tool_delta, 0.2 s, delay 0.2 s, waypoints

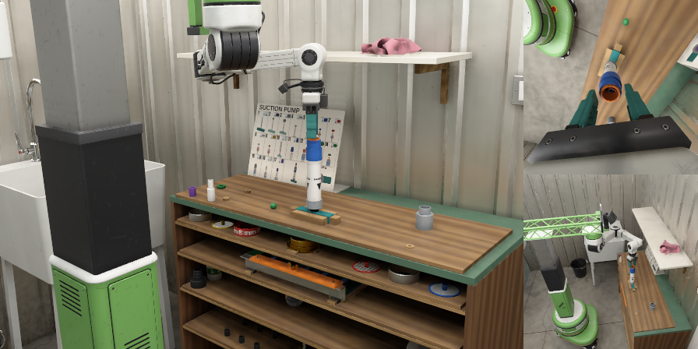R 142 322 1670, 0 100 0, 16 0 99, 49. Base. Camera 607, -1 26 97, 100 3 0

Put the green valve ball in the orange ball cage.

R556531490500500501500 B500500500
